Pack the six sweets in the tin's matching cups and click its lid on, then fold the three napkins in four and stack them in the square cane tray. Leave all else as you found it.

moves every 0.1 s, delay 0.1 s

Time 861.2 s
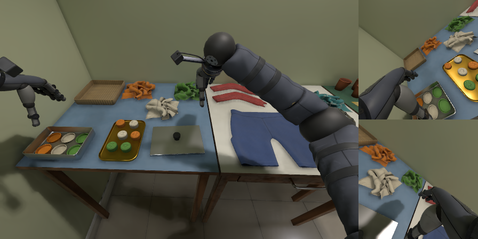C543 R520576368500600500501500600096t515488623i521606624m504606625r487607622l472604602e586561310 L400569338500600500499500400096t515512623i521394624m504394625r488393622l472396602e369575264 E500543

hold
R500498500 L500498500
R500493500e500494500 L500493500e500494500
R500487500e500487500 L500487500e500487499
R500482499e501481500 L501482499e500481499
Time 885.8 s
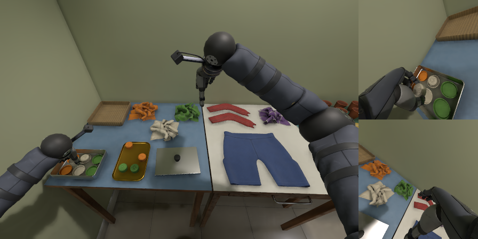C543 R520576368500600500501500600096t515488623i521606624m504606625r487607622l472604602e586561310 L387636333500600500585500448016t515471624i515423625m506456566r490458559l478460554e374597246 E500543

L495512497t501494499i500506500
L499508499
L500504500
hold
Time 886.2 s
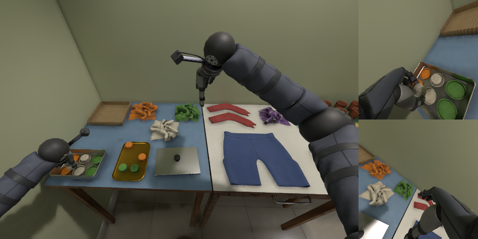C543 R520576368500600500502500600096t515488623i521606624m504606625r487607622l472604602e586561310 L385641332500600500586499448016t515471625i515423626m506456566r490458559l478460554e374598245 E500543

hold
hold
L501501500
L501503500
L502507499
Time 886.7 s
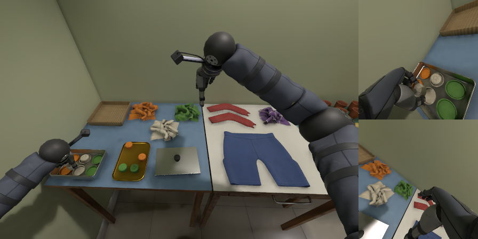C543 R520576368500600500502500600096t515488623i521606624m504606625r487607622l472604602e586561310 L385641332500600500586500448016t515471625i515423626m506456566r490458559l478460554e374598245 E500543

L502511499
L502513500
L502514500
L502512499
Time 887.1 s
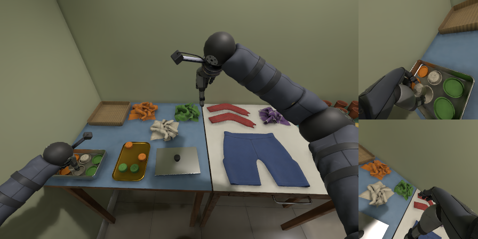C543 R520576368500600500501500600096t515488623i521606624m504606625r487607622l472604602e586561310 L386647332500600499586499448016t515471625i515423626m506456566r490458559l478460554e376601244 E500543

L502509499
L502506500
L501504500
hold
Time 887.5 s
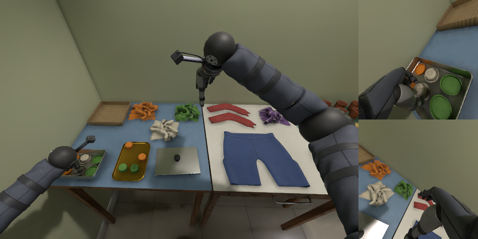C543 R520576368500600500501500600096t515488623i521606624m504606625r487607622l472604602e586561310 L386650332500600499586500448016t515471625i515423626m506456566r490458559l478460554e377602244 E500543

hold
hold
L500500500t500497499i500503499
Lt499500500i500501500
Lt500502500i500498500
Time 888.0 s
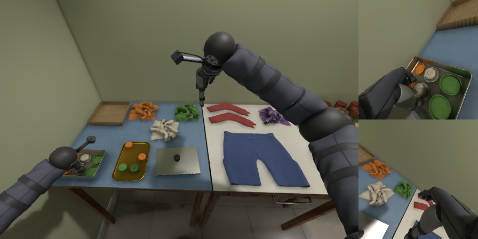C543 R520576368500600500502500600096t515488623i521606624m504606625r487607622l472604602e586561310 L386650332500600499586500448017t515471625i515423625m506456566r490458559l478460554e377602244 E500543

Lt500503500i500497500
Lt500504500i500496500
Lt500509500i500496500m500500502r500500502l500500501
Lt500510500i501500500m500500505r500502503l501501503
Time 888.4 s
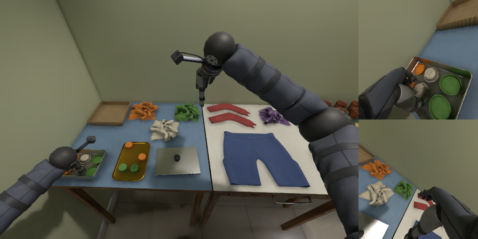C543 R520576368500600500502500600096t515488623i521606624m504606625r487607622l472604602e586561310 L386650332500600499586500448023t515476625i515419626m506456567r490459560l478460554e377602244 E500543

Li500503500m500500506r500502503l501502503
Li500504500m500500505r500501503l501502503
Li500503500m500500503l500500502
Lr500500502l500500502
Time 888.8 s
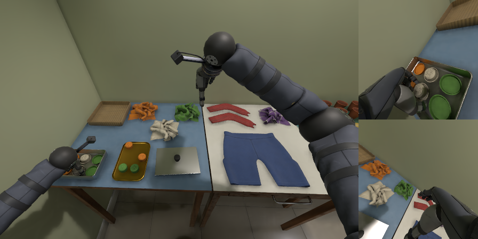C543 R520576368500600500502500600096t515488623i521606624m504606625r487607622l472604602e586561310 L386650332500600499586500448029t515484625i515422626m506457573r490460564l479461558e377602244 E500543

Lm500500501r500500502
Ll500500501
L500498500
L500494500e497495501
L500486500
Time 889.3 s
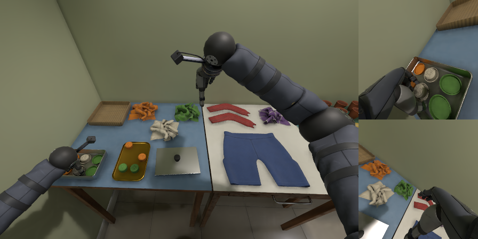C543 R520576368500600500502500600096t515488623i521606624m504606625r487607622l472604602e586561310 L386650332500600499586500448029t515484625i515422626m506457574r490460565l478461559e376601244 E500543

L501477500r500500501
L505474500501501500500
L514478500500503500500
L521485501500506500500
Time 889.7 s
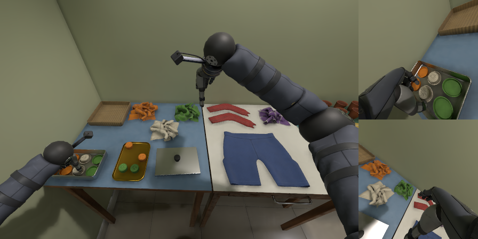C543 R520577368500600500501500600096t515488623i521606624m504606625r487607622l472604602e586561310 L388641332500600500585500448029t515484625i515422626m506457574r490460566l478461559e375599246 E500543

L527494503500511500500
L532500503500513500500
L536501503500514500500
L538501503500514500500
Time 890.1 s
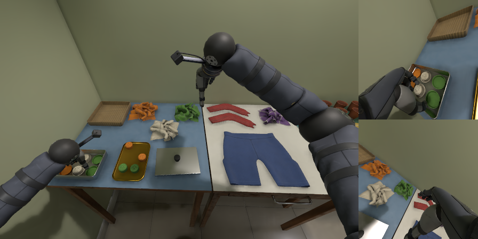C543 R520577368500600500502500600096t515488623i521606624m504606625r487607622l472604602e586561310 L401638333500600500575500434029t515484625i515422626m506457574r490460566l478461559e377602249 E500543

L539501503500514500500e508507511
L538501503500513500500
L538501503500513499500
L538501503500514499500
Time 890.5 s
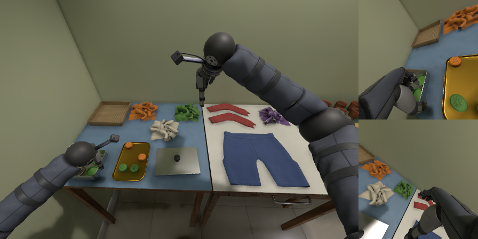C543 R520577368500600500502500600096t515488623i521606624m504606625r487607622l472604602e586561310 L418639334500600500560500420029t515484625i515422626m506457574r490460566l478461559e382606254 E500543

L537500502500514500500
L532503502500512500500
L523507502500508500500
L513510501500504500500
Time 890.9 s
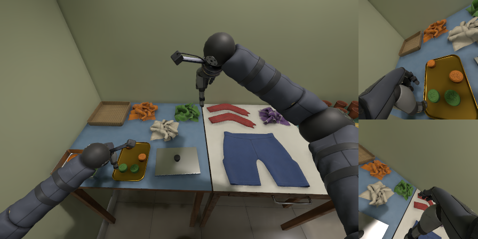C543 R520577368500600500502500600096t515488623i521606624m504606625r487607622l472604602e586561310 L433640335500600500543500410029t515484625i515422626m506457574r490460566l478461559e387610258 E500543

L505510500500502499500
L500508499
hold
L500500500
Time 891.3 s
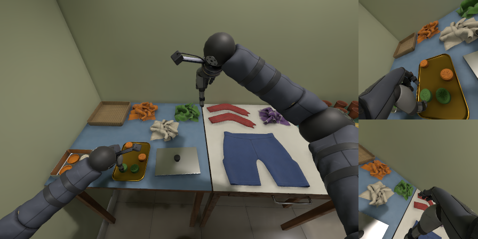C543 R520577368500600500501500600096t515488623i521606624m504606625r487607622l472604602e586561310 L435644335500600500541500409029t515484625i515422626m506457574r490460566l478461559e388611257 E500543

hold
hold
L500503500t500503500i500497500
L500507500
L500511500i500498500
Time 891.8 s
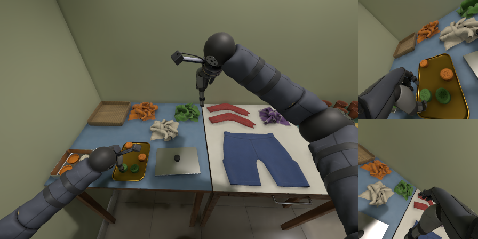C543 R520577368500600500502500600096t515488623i521606624m504606625r487607622l472604602e586561310 L435645336500600500541500409031t515485625i515421626m506457574r490460566l478461559e388611257 E500543

L500513500
L500513500
L500511500e499500498
L500508500
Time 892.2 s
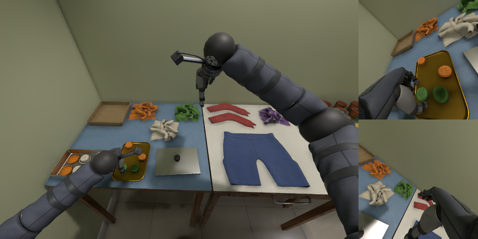C543 R520577368500600500502500600096t515488623i521606624m504606625r487607622l472604602e586561310 L435650336500600500541500409033t515486625i515420626m506457574r490460566l478461559e388612255 E500543

L500504500
L501502499
hold
hold
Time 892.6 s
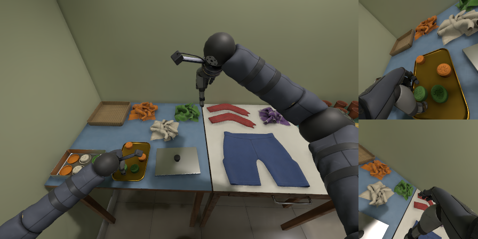C543 R520577368500600500502500600096t515488623i521606624m504606625r487607622l472604602e586561310 L435652335500600500541500409033t515486625i515420626m506457574r490460566l478461559e388612255 E500543

hold
Lt500494500i500505500
hold
Li500505500
Lt500496500i500506500
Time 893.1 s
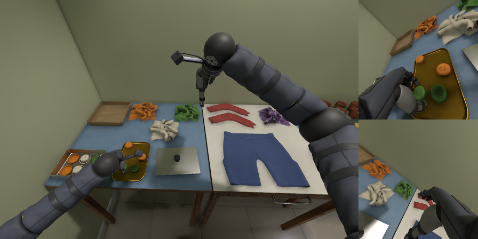C543 R520577368500600500502500600096t515488623i521606624m504606625r487607622l472604602e586561310 L435652335500600500541500409026t515481625i515424626m506457574r490460566l478461559e388612255 E500543

Lt500496500i500506500
Lt500496500i500506500
Lt500495500i500506500
Lt500498499i500503499
Lt501494498i501507498m500500498r500499498l501499499
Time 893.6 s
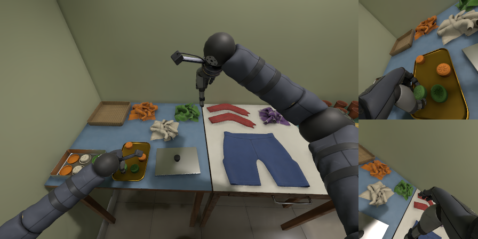C543 R520577368500600500501500600096t515488623i521606624m504606625r487607622l472604602e586561310 L435652335500600500541500409020t515478625i515430626m506457574r490460566l478461559e388612255 E500543

Lm500500497r500500497l501499497
Lt500493499m500500497
Lm500500497r500500497
Lm500500497r500500497l500500498
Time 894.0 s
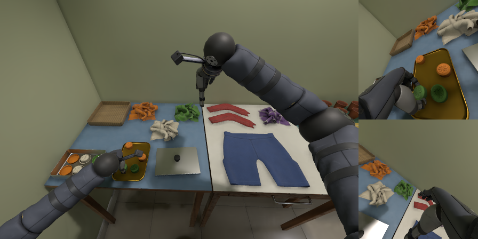C543 R520577368500600500502500600096t515488623i521606624m504606625r487607622l472604602e586561310 L435652335500600500541500409020t515478624i515431625m506456571r490460563l479460557e388612255 E500543

Lm500500497l500500498
hold
Lm500499498r500499498l500499498
hold
L500498500
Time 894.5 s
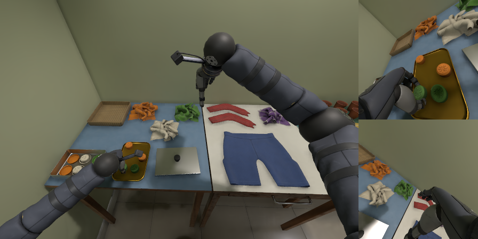C543 R520577368500600500502500600096t515488623i521606624m504606625r487607622l472604602e586561310 L435652335500600500541500409020t515478624i515430625m506456567r490459560l478460554e388612255 E500543

L500494500
L500486500
L500478500
L496473501
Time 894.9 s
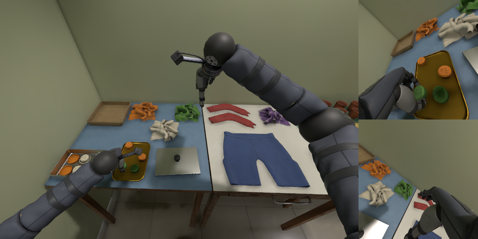C543 R520577368500600500502500600096t515488623i521606624m504606625r487607622l472604602e586561310 L435646336500600500541500409020t515478624i515430625m506455567r490459559l478459553e388611257 E500543

L491470503
L483475505500497500500
L475487508500492500500
L469495510500488500500
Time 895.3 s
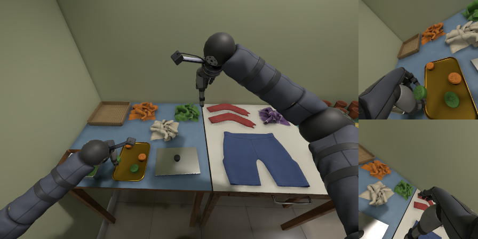C543 R520577368500600500501500600096t515488623i521606624m504606625r487607622l472604602e586561310 L428636338500600500546500411020t515478624i515430625m506455567r490459559l478459553e385607259 E500543

L466499511500488500500e491491499
L465500511500490501500
L464499511500490501500
L466500510500490500500
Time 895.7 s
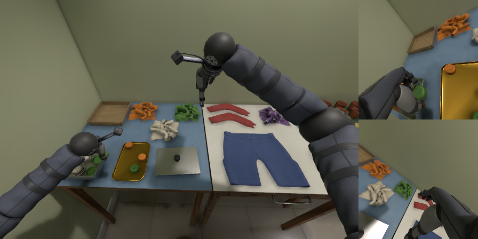C543 R520577368500600500502500600096t515488623i521606624m504606625r487607622l472604602e586561310 L413636343500600500560500420020t515478624i515430625m506455567r490459559l478459553e382604258 E500543

L467500510500489500500t502493499i500506499r500499499
L474504508500491500500
L484510505
L492513502
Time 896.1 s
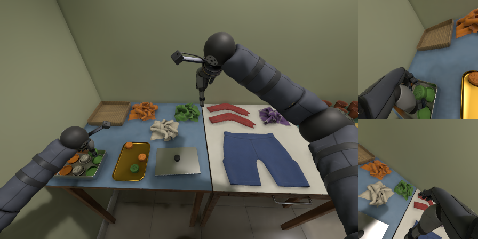C543 R520577368500600500502500600096t515488623i521606624m504606625r487607622l472604602e586561310 L401638346501600500569499428020t516478624i515430625m506455567r490458559l478459553e381603258 E500543

L497510501
L500506500
hold
Lt499494499
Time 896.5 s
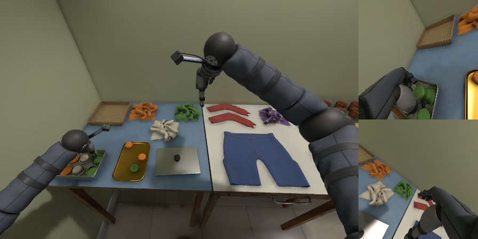C543 R520577368500600500502500600096t515488623i521606624m504606625r487607622l472604602e586561310 L400641347500600500569500428020t516478624i515430625m506455567r490458559l478459553e381603257 E500543

hold
hold
L501501500500499500500
L501504500
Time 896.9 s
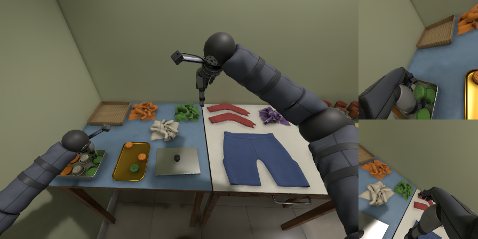C543 R520577368500600500502500600096t515488623i521606624m504606625r487607622l472604602e586561310 L401641347500600500570500428020t515478624i515430625m506455567r490458559l478459553e381604257 E500543

L500507500
L500510500
L500513500
L500514500
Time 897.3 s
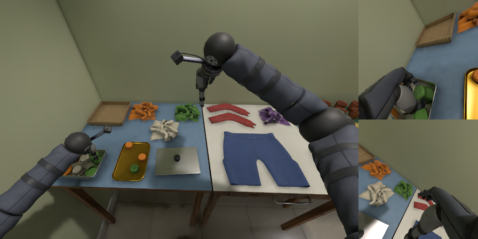C543 R520577368500600500501500600096t515488623i521606624m504606625r487607622l472604602e586561310 L400646347500600500570500428020t515478624i515430625m506455567r490458559l478459553e382605256 E500543

L500513500
L500510500
L500506500
L501503500
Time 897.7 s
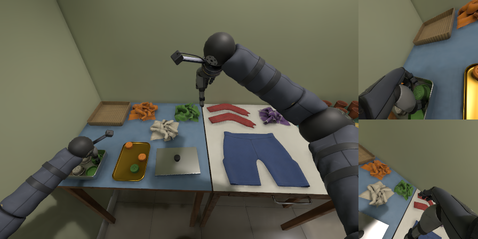C543 R520577368500600500501500600096t515488623i521606624m504606625r487607622l472604602e586561310 L400650347500600500570500428020t515478624i515430625m506455567r490458559l478459553e383606256 E500543

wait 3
Lt500497500i500503500
Lt500499500i500501500
Lt500501500i500499500
Lt500503500i500497500
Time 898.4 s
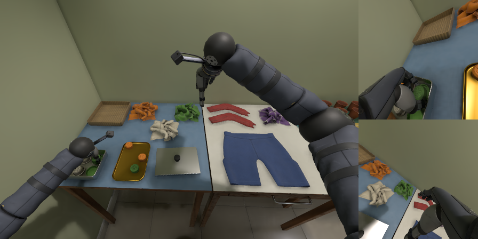C543 R520577368500600500502500600096t515488623i521606624m504606625r487607622l472604602e586561310 L401651347500600500570500428021t515478625i515429626m506455567r490458559l478459553e383607256 E500543

Lt500504500i500497500
Lt500503500
Lt500501500i500498500m500501503r500501503l500501502
Lm500501505r500502503l501502503
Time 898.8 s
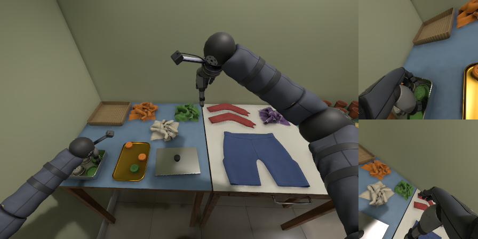C543 R520577368500600500502500600096t515488623i521606624m504606625r487607622l472604602e586561310 L401651347500600500570500428026t515482625i515426626m506456567r490459559l478460553e383607256 E500543

Lm500500505r500502504l501502503
Lm500500504r500501503l501501503
Ll500500502
Lm500500502r500500502
Lr500500502l500500501
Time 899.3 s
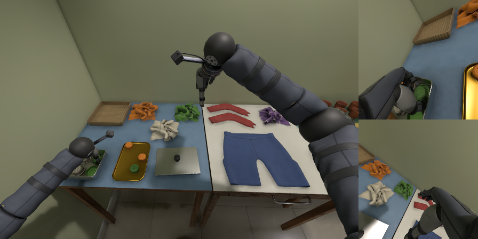C543 R520577368500600500502500600096t515488623i521606624m504606625r487607622l472604602e586561310 L401651347500600500570500428026t515482625i515425626m506456574r490461565l479461558e383607256 E500543

L500498500l500500502
L500493500
L500485500r500499501
L501476499
L508474498500502500500e494491505
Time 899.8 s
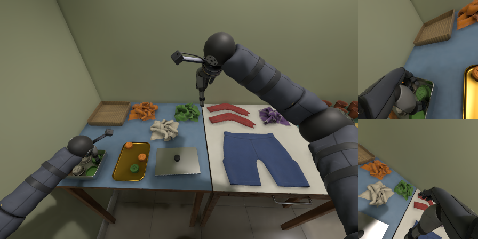C543 R520577368500600500502500600096t515488623i521606624m504606625r487607622l472604602e586561310 L401646347500600500570500428026t515482625i515425626m506456574r490460566l479461560e382605256 E500543

L520479495500505500500
L530487492500506500500
L537495491500507500500
L540500491500508500500
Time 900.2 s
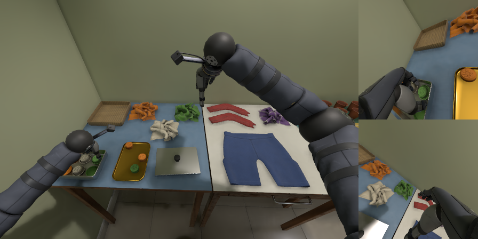C543 R520577368500600500502500600096t515488623i521606624m504606625r487607622l472604602e586561310 L411638344500600500564500424026t515482625i515425626m506456574r490460566l479461560e383605259 E500543

L541502490500509500500
L541501490500509500500
L541501490499509500500
L541501490499509500500
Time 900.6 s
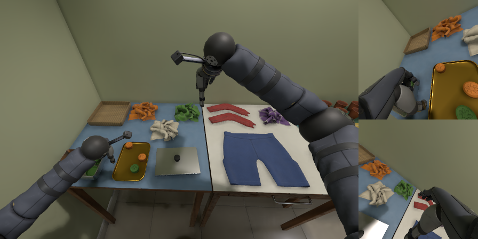C543 R520577368500600500502500600096t515488623i521606624m504606625r487607622l472604602e586561310 L429638340500600500554500416026t515482625i515425626m506456574r490460566l479461560e390610261 E500543

L541501490500508500500e515509509
L536503491500507499500e513508508
L528507493500506499500
L517510495500504500500
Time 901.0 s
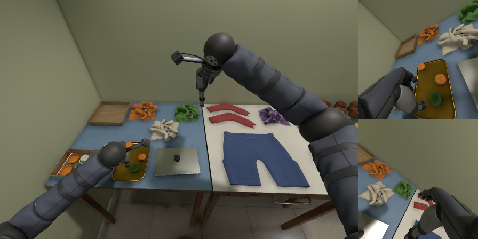C543 R520577368500600500502500600096t515488623i521606624m504606625r487607622l472604602e586561310 L445640336500600500543500410026t515482625i515425626m506456574r490460566l479461560e396614265 E500543

L507510498
L501508500
L500504500
hold
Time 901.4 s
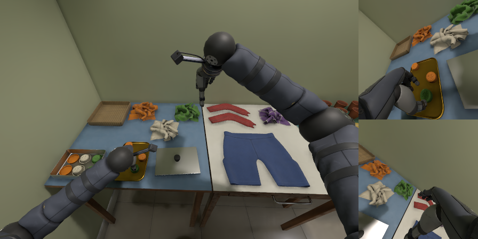C543 R520576368500600500502500600096t515488623i521606624m504606625r487607622l472604602e586561310 L449643335500600500541500409026t515482625i515425626m506456574r490460566l479461560e397615264 E500543

hold
L500503500t500503500i500497500
L500507500t500505500i500495500
L500511499
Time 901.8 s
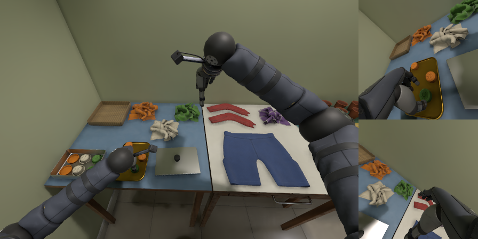C543 R520576368500600500501500600096t515488623i521606624m504606625r487607622l472604602e586561310 L449645335500600500541500409031t515485625i515421626m506456574r490460566l479461560e397616263 E500543

L500513500
L500512500
L500511500
L500508500
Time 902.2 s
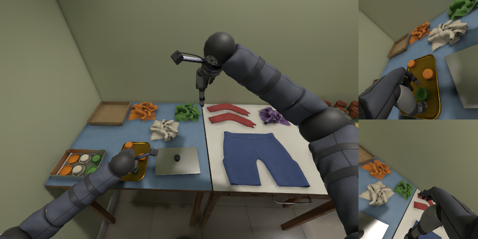C543 R520576368500600500502500600096t515488623i521606624m504606625r487607622l472604602e586561310 L449650335500600500541500409033t515486625i515420626m506456574r490460566l479461560e397617261 E500543

L500504500
L500502500
hold
hold
